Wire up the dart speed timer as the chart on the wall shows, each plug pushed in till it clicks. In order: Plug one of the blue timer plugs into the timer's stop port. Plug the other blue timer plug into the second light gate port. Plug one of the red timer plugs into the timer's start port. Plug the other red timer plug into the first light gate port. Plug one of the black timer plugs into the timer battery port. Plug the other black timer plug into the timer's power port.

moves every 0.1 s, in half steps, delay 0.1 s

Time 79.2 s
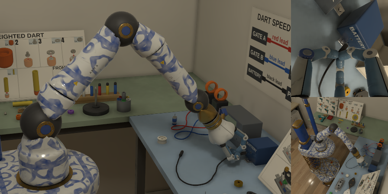C522 R579678561561579510552470420001t500490633i506503630m493506634e483572544

R508500501
R508504501i495498497
R509506498
R508504497500502497500
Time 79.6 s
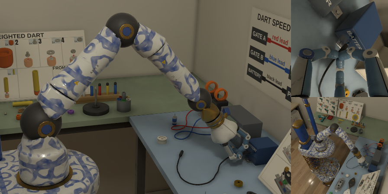C522 R581679562560579510552470420001t500490633i506503630m493506634e484573545

R507500499504502489500
R507498502506500478500t500508495i494497496m510493491
R510498503508500471500i493497496m511492491
R512498503508500468500t500509494i492496495m512492490
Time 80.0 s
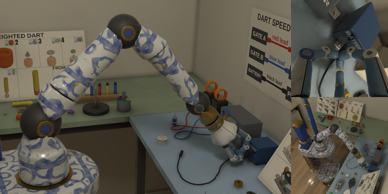C522 R582679562568573511549467419001t500490633i505502630m493506634e486573541

R515496503506500478500
R520496502504500489500
R524496504
R524498504
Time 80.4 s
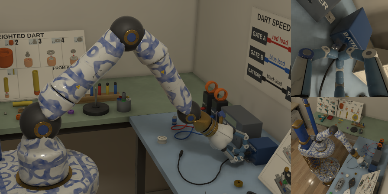C522 R583678562576564514545465418001t500489633i505502630m492505634e488574538

R518500504
hold
R511500501
R506500501500500500500
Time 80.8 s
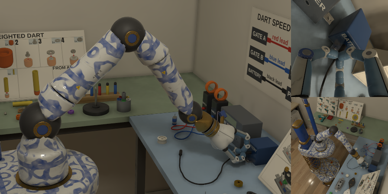C522 R583678562576564514545465418001t500489632i505502630m492505634e488574538

R502500499498500504500
R499500498497500510500
R499500498
R499500498498500504500
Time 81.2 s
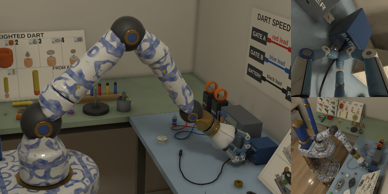C522 R583678562573567514546466418001t500490633i505502630m492506634e487573539

Rt500507496i496498497m510493492
hold
hold
R500500500t500503496i499500498m505495494
Rt500496499i507504501m497500497
